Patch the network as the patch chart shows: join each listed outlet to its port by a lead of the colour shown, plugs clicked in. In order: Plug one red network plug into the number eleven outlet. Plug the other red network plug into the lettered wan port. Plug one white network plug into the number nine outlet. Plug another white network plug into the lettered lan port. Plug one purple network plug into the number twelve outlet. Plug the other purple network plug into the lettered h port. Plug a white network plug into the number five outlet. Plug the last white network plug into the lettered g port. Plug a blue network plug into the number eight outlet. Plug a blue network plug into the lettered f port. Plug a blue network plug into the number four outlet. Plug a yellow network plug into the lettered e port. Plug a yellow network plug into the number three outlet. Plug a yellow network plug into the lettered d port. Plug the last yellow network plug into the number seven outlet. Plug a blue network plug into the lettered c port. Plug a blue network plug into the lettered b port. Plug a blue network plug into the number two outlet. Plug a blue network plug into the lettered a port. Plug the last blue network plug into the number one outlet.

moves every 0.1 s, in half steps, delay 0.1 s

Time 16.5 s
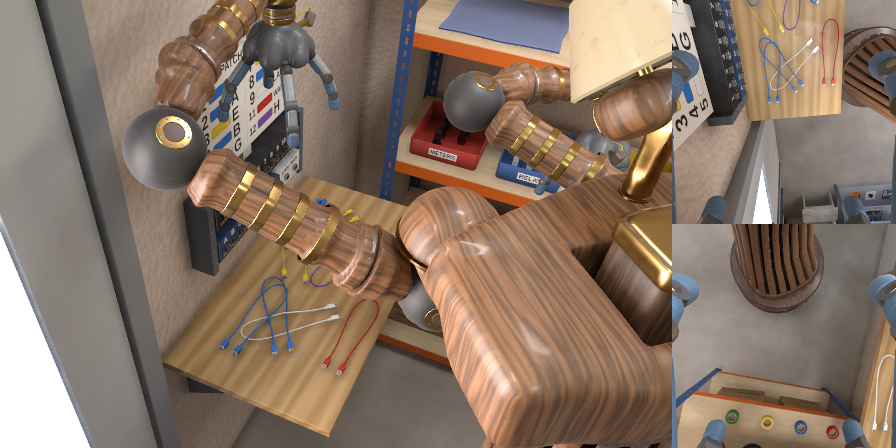C541 R650717521484593466440518578195t500390679i609500679m500609679r391500679e570640498 L479658514500600500596500528195t500610679i610500679m500390679r390500679e450619419

R477468490506478503500
R469460487508472505500e482462433
R464452481508470505500
R464450477509468507500e479476422
R466452475509466507500e474506430
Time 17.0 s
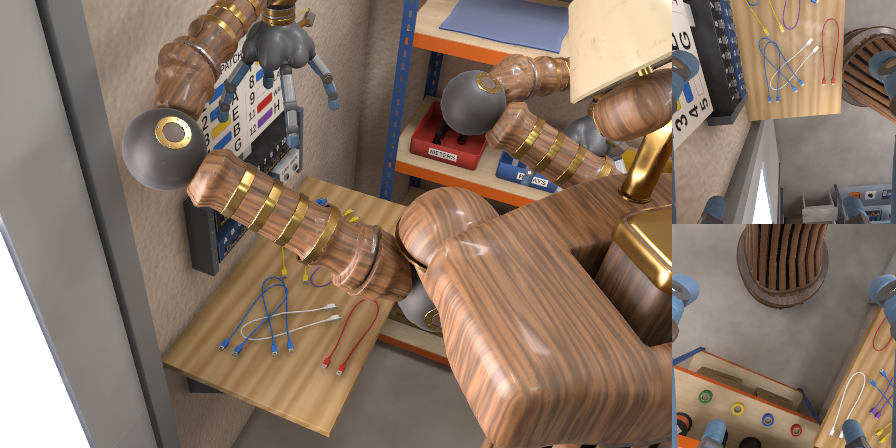C541 R641706518488595469422510562195t500390679i609500679m500609679r391500679e566632482 L479658514500600500596500528195t500610679i610500679m500390679r390500679e450619419

R467452473509466507500e474518436
R467452471509468507500e473530442
R469454469507468507500e474542452
R471456464507468507500e481528449
R475460466505472508500e488518455
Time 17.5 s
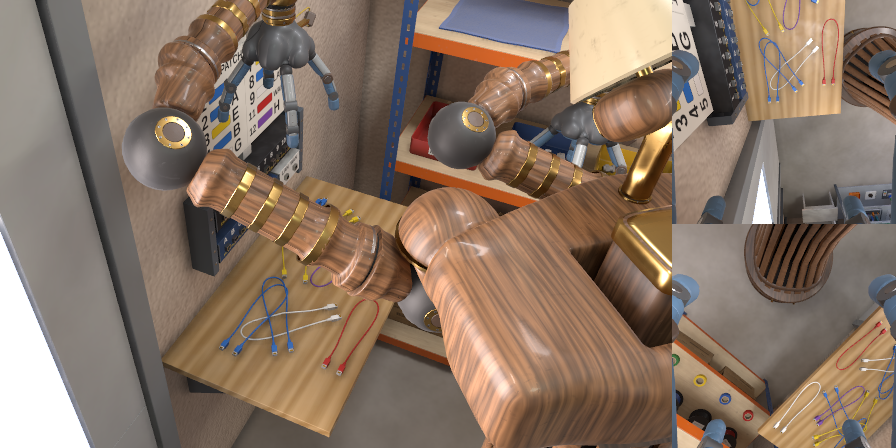C541 R632694511491596475407501537195t500390679i609500679m500609679r391500679e559636463 L479658514500600500596500528195t500610679i610500679m500390679r390500679e450619419

R481466472505476508500e489522469
R490478479503482506500e491524485
R495486486500488504500e491520493
R499492494
R502498498
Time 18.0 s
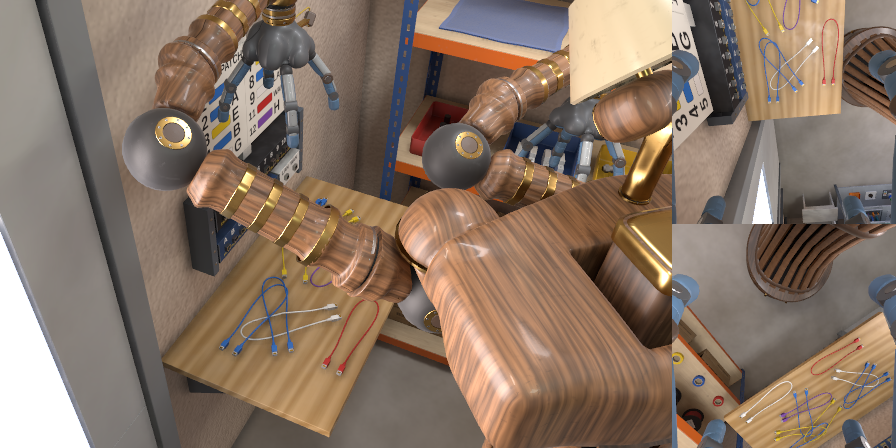C541 R626686504491597478401495516195t500390679i609500679m500609679r391500679e556641455 L479658514500600500596500528195t500610679i610500679m500390679r390500679e450619419

hold
R504500498500500500500
Lt500498499i498500499m500502499r502500499
Lt500491503i484500505m500516505r516500505
Lt500490503i481500505m500519505r519500505
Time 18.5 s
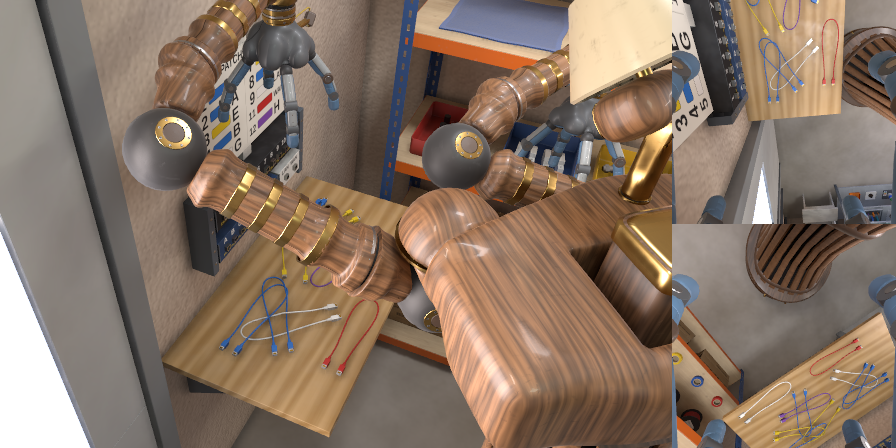C541 R626686504491597477401495516195t500390679i609500679m500609679r391500679e556641455 L479658514500600500596500528195t500608679i608500679m500392679r392500679e450619419

Lt500489503i481500505m500518505r519500505
Lt500494501i481500503m500519503r519500503
Lt500495500i481500502m500519502r519500502
Lt500495500i481500501m500519501r519500501
Lt500493500i481500500m500519500r519500500
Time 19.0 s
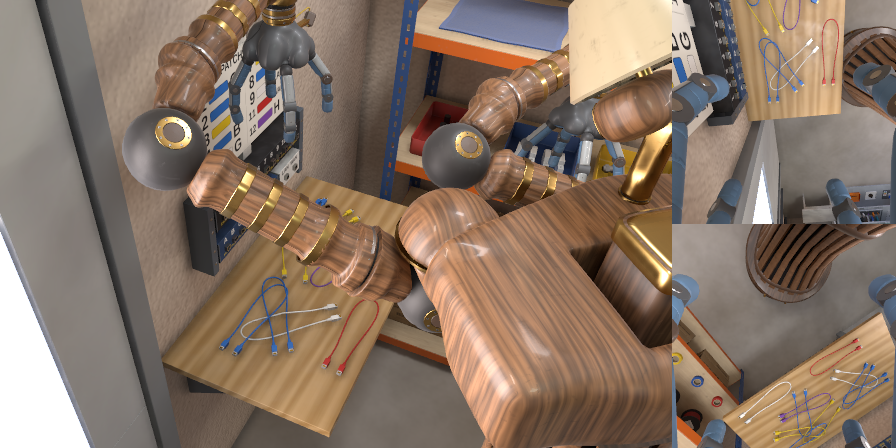C541 R626686504491597477401495516195t500390679i609500679m500609679r391500679e556641455 L479658514500600500596500528154t500595682i578500685m500421685r422500685e450619419

Lt500492499i483500499m500519499r517500499
Lt500491499i487500498m500519498r513500498
Lt500489499i490500498m500518498r510500498
Lt500487498i492500498m500518497r508500498
Lt500489498i493500498m500518496r507500498
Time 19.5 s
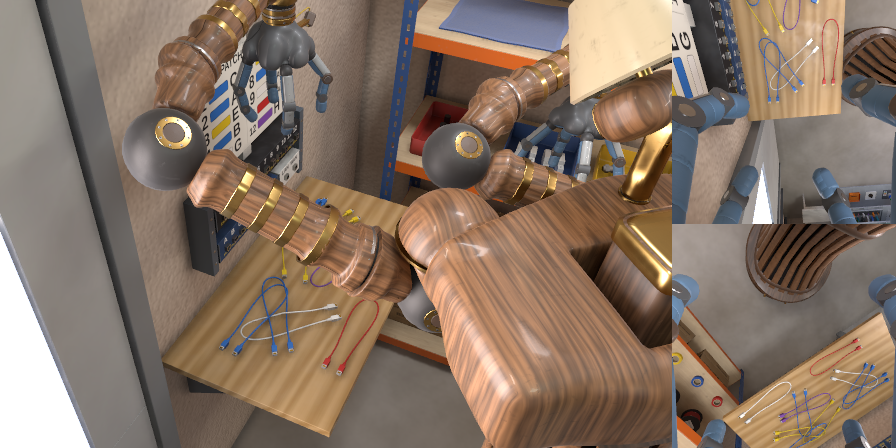C541 R626686504491597477401495516195t500390679i609500679m500609679r391500679e556641455 L479658514500600500596500528112t500581681i557500683m500449683r443500683e450619419

Li494500497m500517495r506500497
Li495500497m500517494r505500497
L506496497i496500497m500517493r504500497
L508496495m500516493
Lm500516492
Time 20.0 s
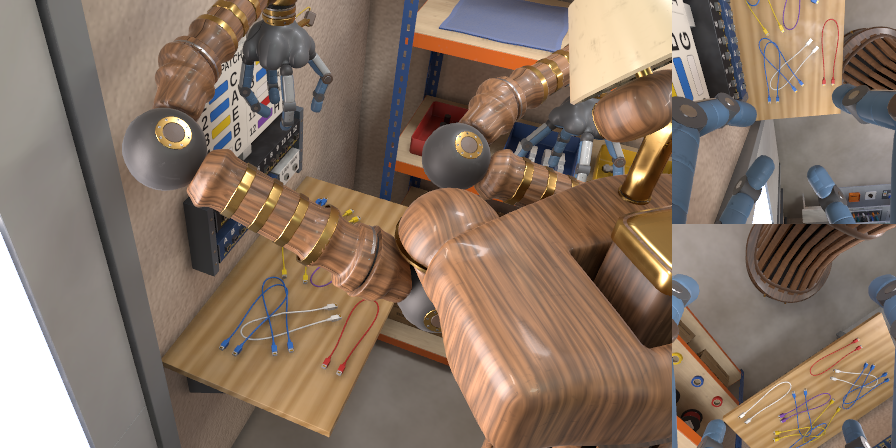C541 R626686504491597477401495516195t500390679i609500679m500609679r391500679e556641455 L480658514500600500596500528077t500572679i548500679m500475675r452500679e450619419

Lm500515491
Lm500515490
Lm500514490
L508498497m500513489
L519498492m500513488
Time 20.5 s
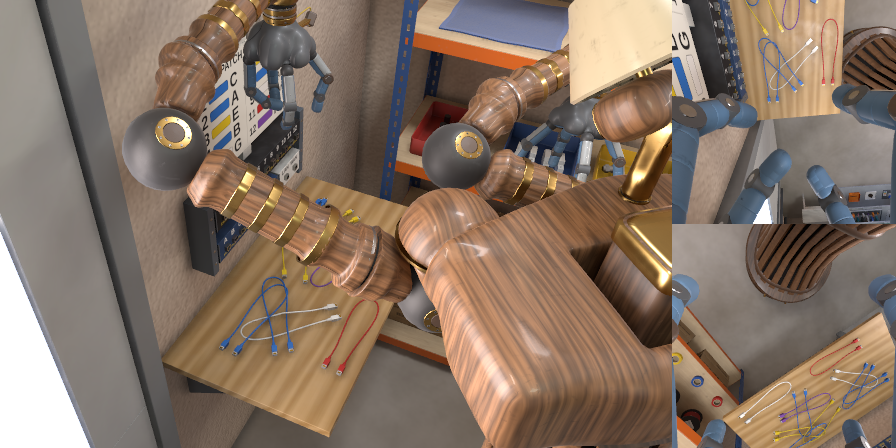C541 R626686504491597477401495516195t500390679i609500679m500609679r391500679e556641455 L480658514500600500596500529055t500572679i547500679m500497662r453500679e450619419

L533500487500502502500m500512488
L545504488502506502500m500511487
L552512493502512504500m500510487
L554520501504518504500m500510487
L553526511507524505500m500509486
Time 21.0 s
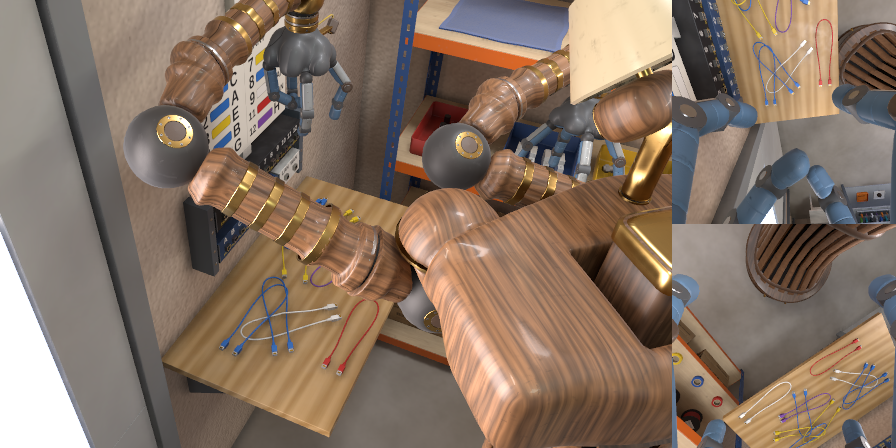C541 R626686504491597477401495516195t500390679i609500679m500609679r391500679e556641455 L490660512498600501598502522038t500572679i547500679m500515643r453500679e450618420

L544534520507530507500m500508486
L537538529507532507500m500507486
L535538531509534507500m500505487
L535536529509536509500m500503489
L535536529509534509500m500501492
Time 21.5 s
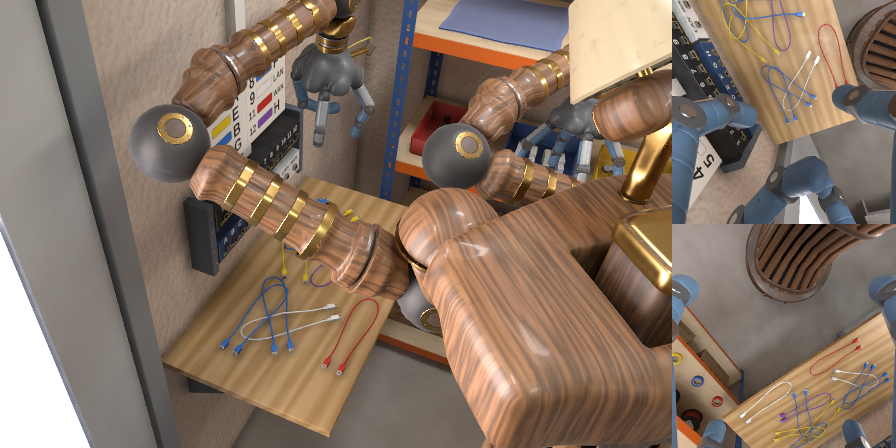C541 R626686505491597477401495516195t500390679i609500679m500609679r391500679e556641455 L500670520492599510599509492027t500572679i547500679m500526622r453500679e449623428

L535538529511534509500m500500493
L535538529511534509500
L535538529509534507500
L535538531509534507500
L535538531509534509500
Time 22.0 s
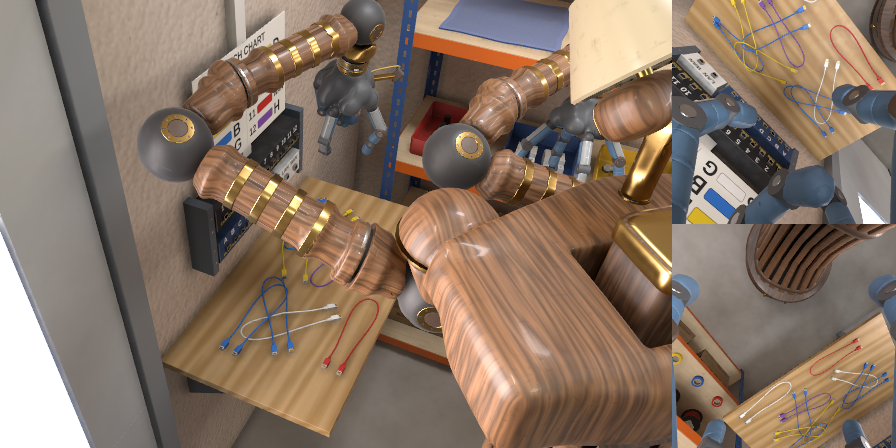C541 R626686504491597477401495516195t500390679i609500679m500609679r391500679e556641455 L508680528489597520592518464027t500572679i547500679m500526614r453500679e448630438

L535538529509534509500
L535538529509536509500
L535538529511534509500
L535538529511534507500
L535536529509534507500
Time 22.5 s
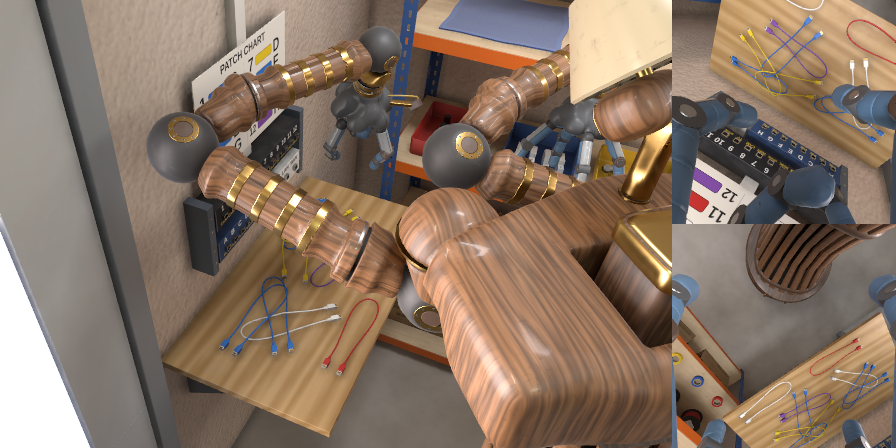C541 R626686504491597477401495516195t500390679i609500679m500609679r391500679e556641454 L517692537488594532573530438027t500572679i547500679m500526614r453500679e448637447

L533538529509534509500
L533538529509534509500
L535538529509536509500
L533538529509534509500
L533538531509534507500
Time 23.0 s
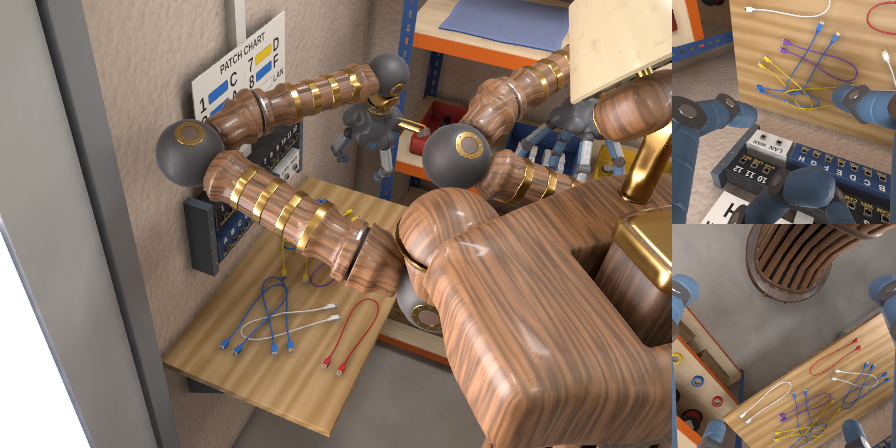C541 R626686504491597477401495516195t500390679i609500679m500609679r391500679e556641454 L527704548494590543543541419027t500572679i547500679m500526614r453500679e449645454

L535538531509534507500
L533536527509532507500
L528532524509530507500
L522524518507524505500
L515516513504516504500
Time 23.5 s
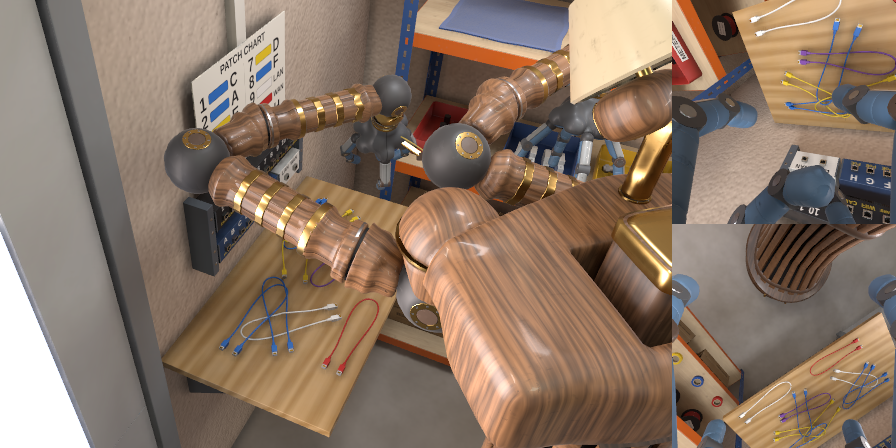C541 R626686504491597477401495516195t500390679i609500679m500609679r391500679e556641454 L534713556501587550516549414027t500572679i547500679m500526614r453500679e450653460

L513510507504510502500
hold
hold
hold
hold
R502492498e498498504 L502492500e500498502
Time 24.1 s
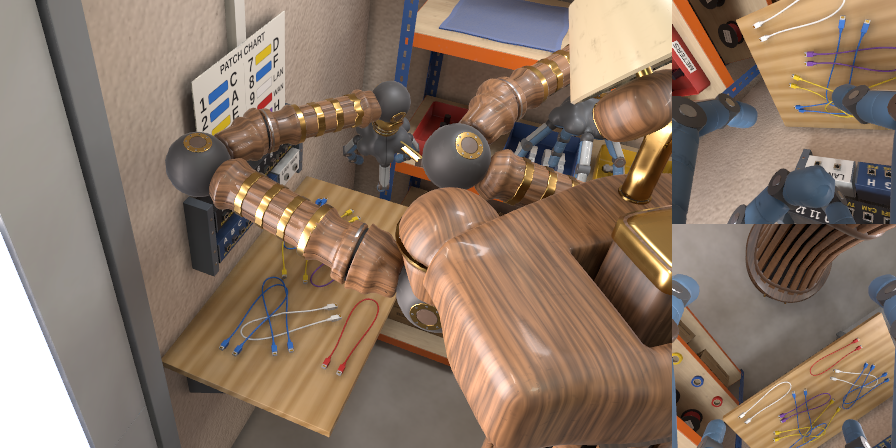C541 R626686504491597477401495516195t500390679i609500679m500609679r391500679e556641454 L536716558503586552508551414027t500572679i547500679m500526614r453500679e450655461

R502478498e498484504 L502478500e500484502
R504464498e500466502 L504462498e500466502
R506454497e500456502 L504450496e500456500
R504444498e502452502 L504442498e500452500
R504444498e502454502 L504444498e500454500
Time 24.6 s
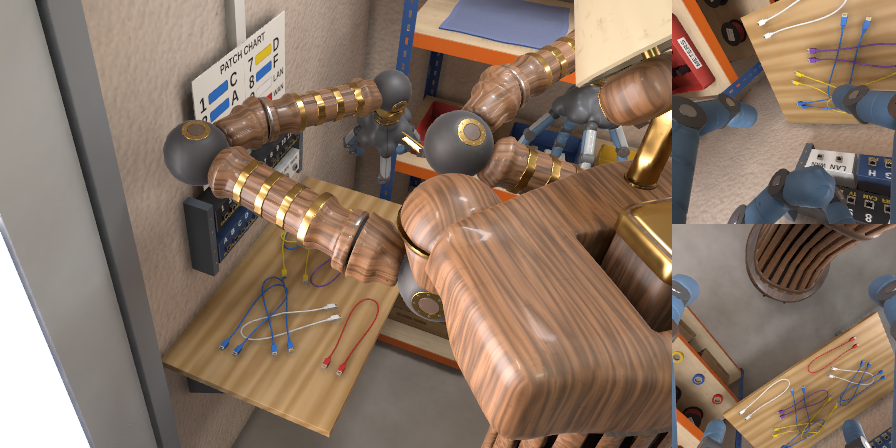C541 R626680504491597477401495516195t500390679i609500679m500609679r391500679e556634454 L536710558503586552508551414027t500572679i547500679m500526614r453500679e450648461

R504454498e500460504 L504454500e500460502
R502460500e498464504 L502460500e500462502
R502464500e498466504 L502464500e500464500
R504474498e498474504 L502472498e498474502
hold
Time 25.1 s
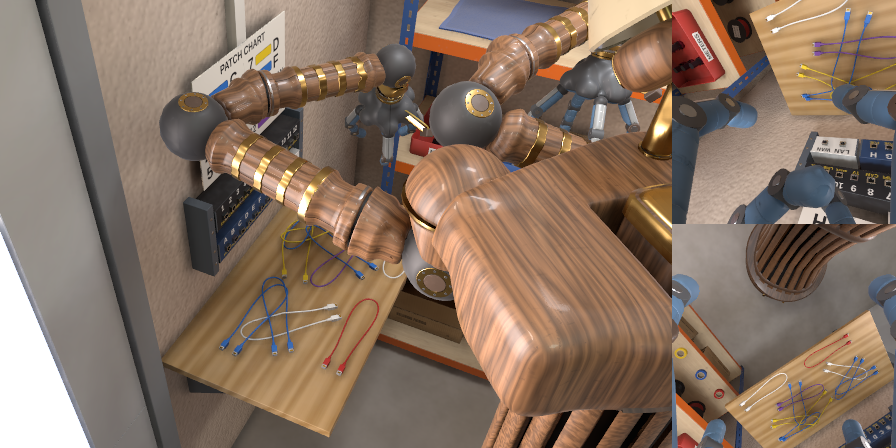C541 R626666504491597477401495516195t500390679i609500679m500609679r391500679e556622454 L536696558503586551508551414027t500572679i547500679m500526614r453500679e450635461

hold
hold
hold
hold
hold
B502495505
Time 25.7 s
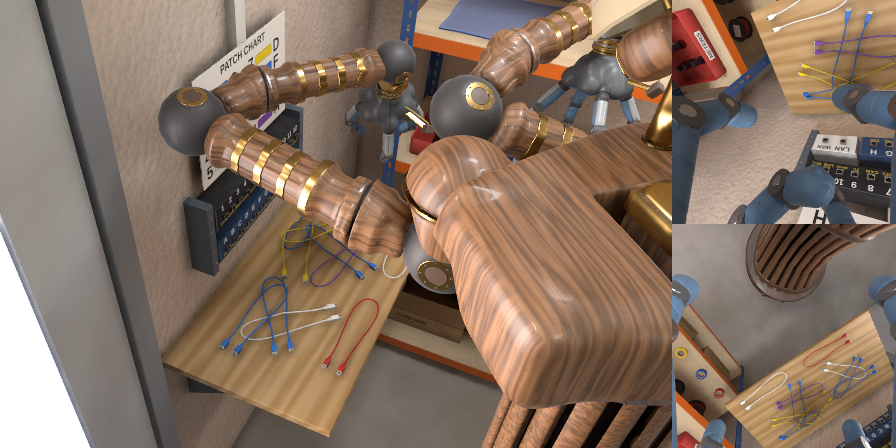C541 R626664504491597477401495516195t500390679i609500679m500609679r391500679e556620454 L536695558503586552508551414027t500572679i547500679m500526614r453500679e450634461

B505488514
R506500501 B508480523
B511473531
B514466538
B517460546
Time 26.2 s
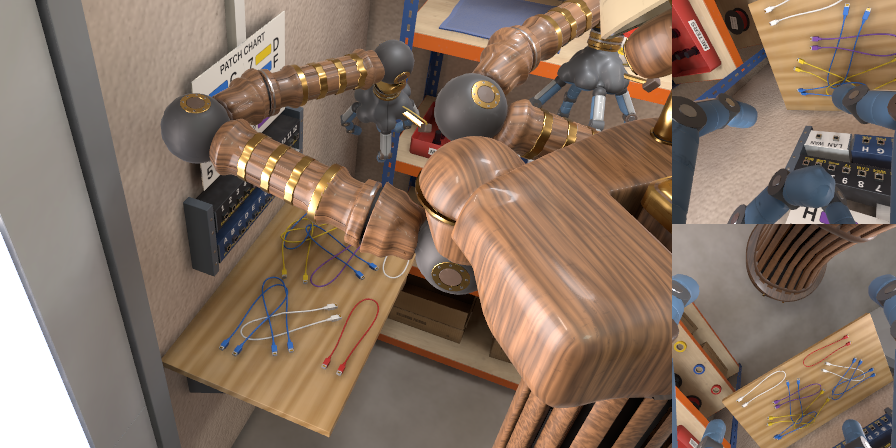C541 R626664509493597477401495511195t500390679i609500679m500609679r391500679e560620457 L533694558501586552512551415027t500572679i547500679m500526614r453500679e454634457

B520454553
L502498498 B523450559
B524446564
B526443568
B528440571
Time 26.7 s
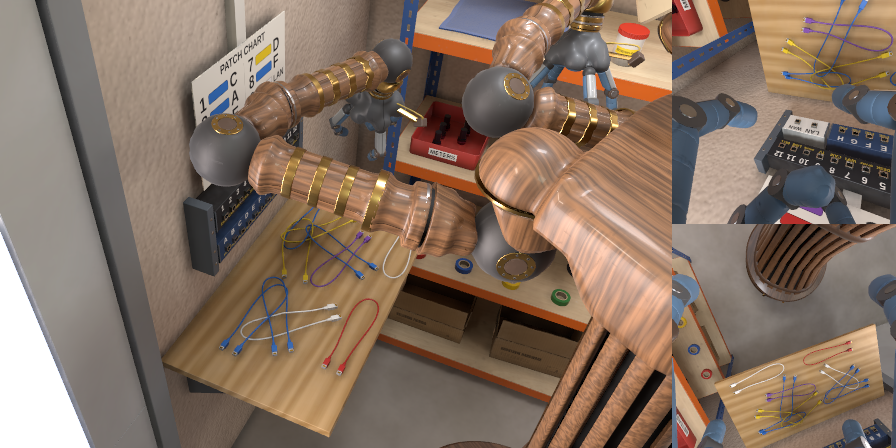C541 R625664531498597476401495488195t500390679i609500679m500609679r391500679e571620464 L524694558489586551531551420027t500572679i547500679m500526614r453500679e468634441

B529438573
B528437573
B528437573
B528439572
B527441570
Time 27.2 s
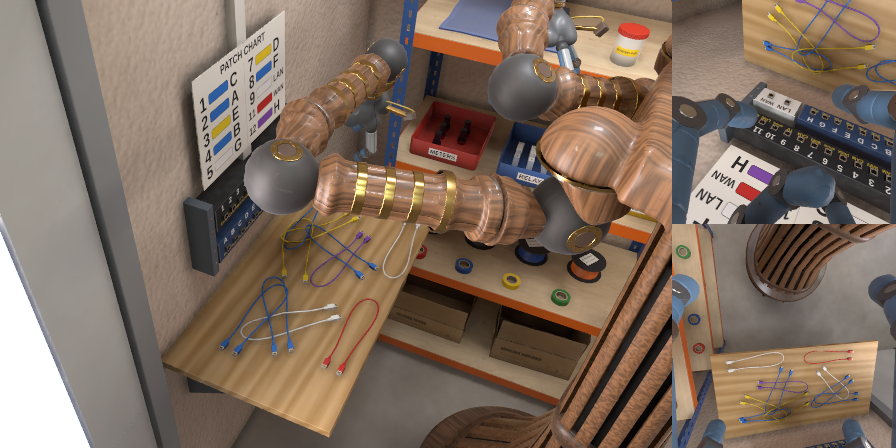C541 R617665557505597476408495461195t500390679i609500679m500609679r391500679e584620478 L512694555476586545552551432027t500572679i547500679m500526614r453500679e490634427

B526444566
B524448562
B521452556
B518457550
B516463543
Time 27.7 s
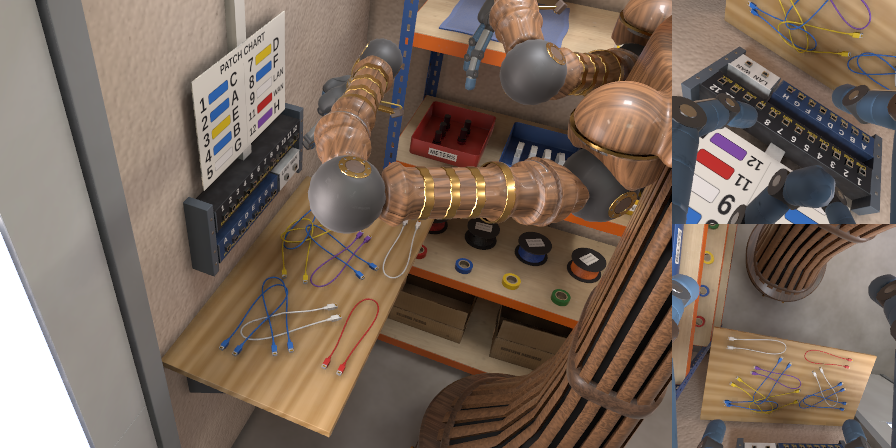C541 R603665577511597478420495440195t500390679i609500679m500609679r391500679e591620492 L502695549465586538567551447027t500572679i547500679m500526614r453500679e513634419

B513470536
B509477527
B506484518
B503491510
hold
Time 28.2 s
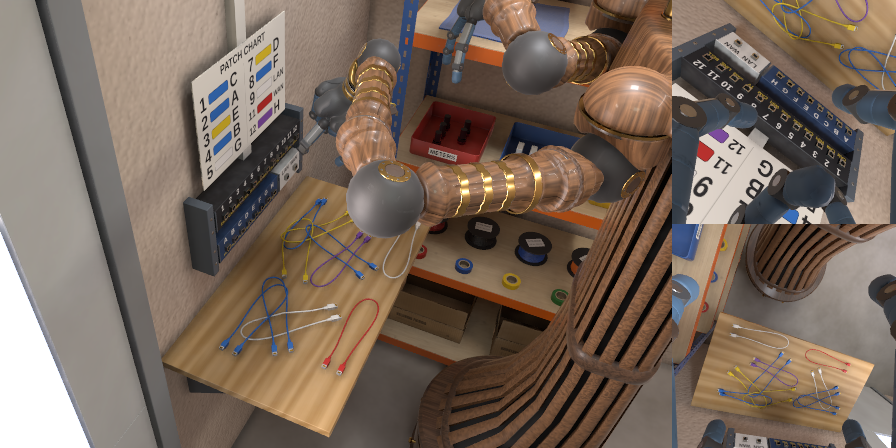C541 R595665586513597479429495430195t500390679i609500679m500609679r391500679e594620499 L498694545461586533574551455027t500572679i547500679m500526614r453500679e525634418

hold
hold
hold
hold
hold
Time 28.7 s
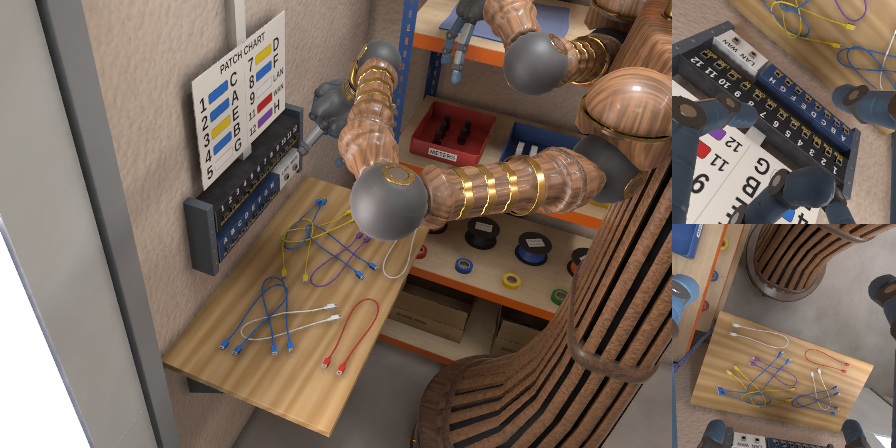C541 R595664585513597480429495430195t500390679i609500679m500609679r391500679e594620500 L498694544460586533574551456027t500572679i547500679m500526614r453500679e526634418

hold
hold
hold
Li493500502r507500502
hold
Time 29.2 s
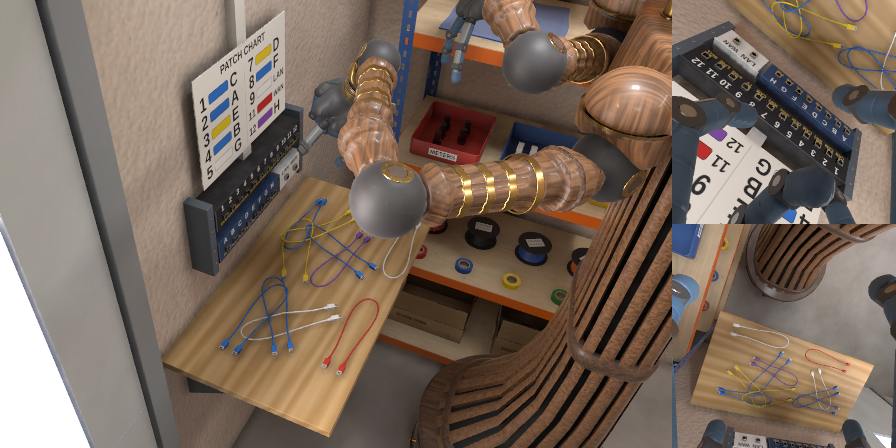C541 R595664586513597479429495430195t500390679i609500679m500609679r391500679e594620500 L498694545460586533574551456027t500572679i547500679m500526614r453500679e526634418

Li492500502r508500502
Li492500501r508500501
Li492500501r508500501
Li492500501r508500501
Li491500500r509500500
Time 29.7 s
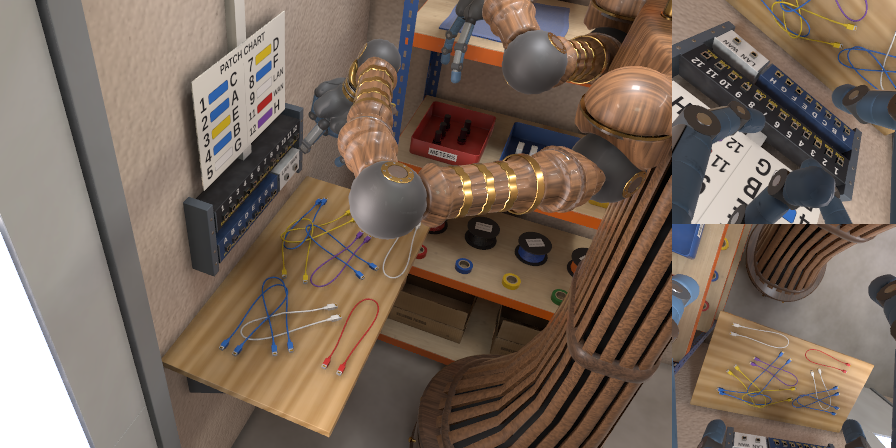C541 R594664586513597479429495430195t500390679i609500679m500609679r391500679e594620500 L498694545460586533574551456026t500572679i538500681m500526614r462500681e526634418

Li490500499r510500499
Li488500497r512500497
hold
Li494500498r506500498
hold
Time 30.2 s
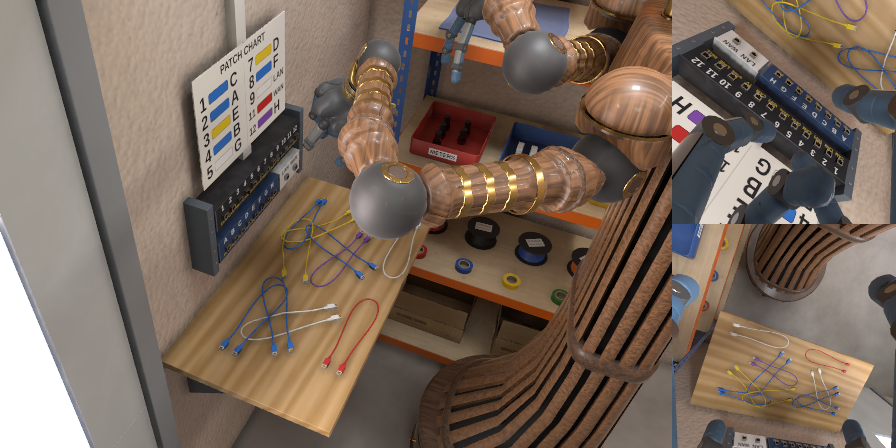C541 R595664586513597480429495430195t500390679i609500679m500609679r391500679e594620500 L498694545460586533574551456026t500572679i523500680m500526614r477500680e526634418

hold
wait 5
L504500502
L508502503502500498500
L514506505503500494500e500508500
L518510504503500490500e502502496
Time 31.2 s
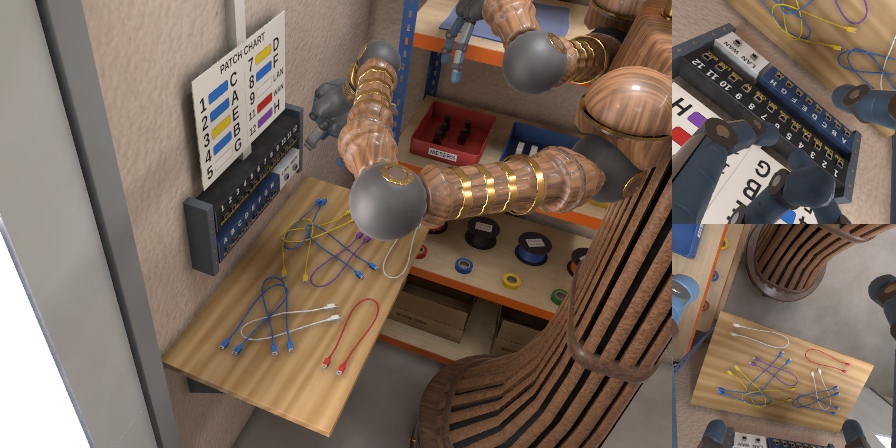C541 R595664586513597479429495430195t500390679i609500679m500609679r391500679e594620500 L499695545462586534575551457026t500572679i520500679m500526614r480500679e526635418

L523514506505498488500e501508494
L531516507509498483500e503512492
L535518511510498479500e503512490
L539520511512496475500e505512488
L545520512514494473500e507514483
